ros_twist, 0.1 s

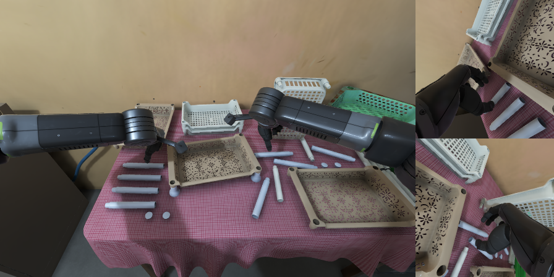R 636 -210 86, -11 -32 -94, 98 -17 -5, 43, tips 15 18 124, 23 77 126, 6 76 125, -10 40 66, -22 39 60. L 592 187 76, 3 35 -94, -98 18 3, 44, tips 15 -17 124, 24 -77 126, 7 -76 125, -10 -40 65, -21 -39 59. Base. Head 0 31. Camera 172 -1 514, 75 0 -66, 0 -100 0

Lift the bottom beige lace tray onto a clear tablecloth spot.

right_twist: {linear: {x: -0.047, y: 0.088, z: 0.113}, angular: {x: 0.17, y: 0.18, z: -1.12}}
right_gripper: {position: 0.044}
right_thumb: {thumb_x: 0.000, thumb_y: 0.000, thumb_z: 0.000}
right_index: {index_x: 0.000, index_y: 0.000, index_z: 0.000}
right_middle: {middle_x: 0.000, middle_y: 0.000, middle_z: 0.000}
right_ring: {ring_x: 0.000, ring_y: 0.000, ring_z: 0.000}
right_little: {little_x: 0.000, little_y: 0.000, little_z: 0.000}
left_twist: {linear: {x: -0.009, y: -0.062, z: 0.082}, angular: {x: -0.21, y: 0.17, z: -1.15}}
left_gripper: {position: 0.045}
left_thumb: {thumb_x: 0.000, thumb_y: 0.000, thumb_z: 0.000}
left_index: {index_x: 0.000, index_y: 0.000, index_z: 0.000}
left_middle: {middle_x: 0.000, middle_y: 0.000, middle_z: 0.000}
left_ring: {ring_x: 0.000, ring_y: 0.000, ring_z: 0.000}
left_little: {little_x: 0.000, little_y: 0.000, little_z: 0.000}
cmd_vel: {linear: {x: 0.000, y: 0.000}, angular: {z: 0.00}}
head: {pan: 0.00, tilt: 0.00}
